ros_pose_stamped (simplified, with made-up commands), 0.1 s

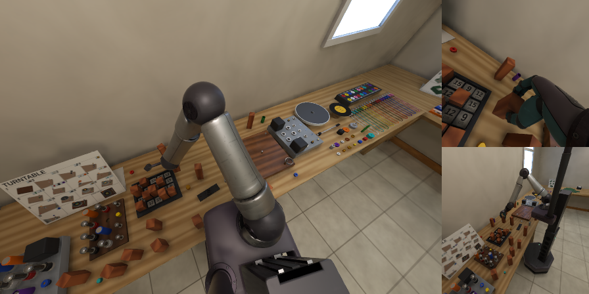R 471 308 192, 2 0 -100, 98 17 2, 35, tips 15 20 124, 24 69 125, 7 69 125, -10 42 56, -22 42 51. Base. Camera 13 139 925, 56 -13 -82, -23 -97 0
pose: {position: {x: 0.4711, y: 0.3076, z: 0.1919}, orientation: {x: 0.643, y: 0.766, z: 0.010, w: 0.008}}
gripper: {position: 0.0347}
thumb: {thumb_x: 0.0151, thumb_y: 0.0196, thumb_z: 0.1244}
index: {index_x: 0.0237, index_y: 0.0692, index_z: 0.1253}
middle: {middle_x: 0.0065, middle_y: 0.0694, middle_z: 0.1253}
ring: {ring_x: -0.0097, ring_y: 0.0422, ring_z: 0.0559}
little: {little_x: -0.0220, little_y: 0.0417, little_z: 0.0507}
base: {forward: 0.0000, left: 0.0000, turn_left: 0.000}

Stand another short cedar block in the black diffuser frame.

pose: {position: {x: 0.4245, y: 0.3570, z: 0.1966}, orientation: {x: 0.616, y: 0.788, z: 0.011, w: 0.006}}
gripper: {position: 0.0202}
thumb: {thumb_x: 0.0162, thumb_y: 0.0390, thumb_z: 0.1201}
index: {index_x: 0.0225, index_y: 0.0597, index_z: 0.1234}
middle: {middle_x: 0.0061, middle_y: 0.0607, middle_z: 0.1222}
ring: {ring_x: -0.0098, ring_y: 0.0424, ring_z: 0.0556}
little: {little_x: -0.0215, little_y: 0.0413, little_z: 0.0515}
